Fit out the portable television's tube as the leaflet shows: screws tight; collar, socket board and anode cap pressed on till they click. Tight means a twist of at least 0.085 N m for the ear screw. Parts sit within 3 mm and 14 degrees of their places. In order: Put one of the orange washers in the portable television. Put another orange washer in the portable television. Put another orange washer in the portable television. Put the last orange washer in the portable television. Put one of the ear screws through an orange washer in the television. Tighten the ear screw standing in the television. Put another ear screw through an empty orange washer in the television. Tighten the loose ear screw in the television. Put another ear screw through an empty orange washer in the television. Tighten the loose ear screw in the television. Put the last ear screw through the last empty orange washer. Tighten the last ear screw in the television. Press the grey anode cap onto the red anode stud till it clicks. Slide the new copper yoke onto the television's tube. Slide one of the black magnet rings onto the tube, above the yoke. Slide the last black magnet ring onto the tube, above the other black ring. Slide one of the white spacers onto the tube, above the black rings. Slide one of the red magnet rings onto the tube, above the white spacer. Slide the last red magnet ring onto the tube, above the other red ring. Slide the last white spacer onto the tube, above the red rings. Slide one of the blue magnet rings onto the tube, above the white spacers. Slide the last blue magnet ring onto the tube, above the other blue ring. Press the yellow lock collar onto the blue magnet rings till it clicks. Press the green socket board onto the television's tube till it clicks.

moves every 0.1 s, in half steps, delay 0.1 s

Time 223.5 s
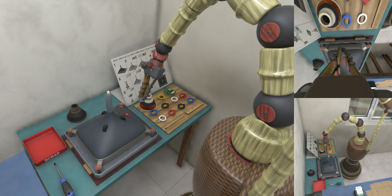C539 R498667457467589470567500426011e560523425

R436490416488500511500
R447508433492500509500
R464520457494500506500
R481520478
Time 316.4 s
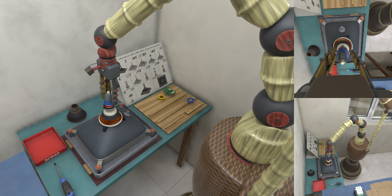C539 R468641427500600500567500426053e547509391

R587506571
R590516568
R590526563
R590532560
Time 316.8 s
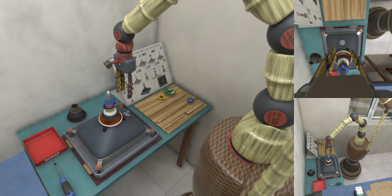C539 R486644441500600499567500426053e554507397

R591536559
R592536557
R592538557
R590538556
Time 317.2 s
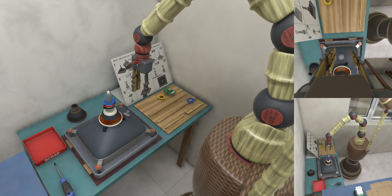C539 R504652453500600499567499426053e560508404

R590538556503500499500
R590538556
R589536558
R590538556
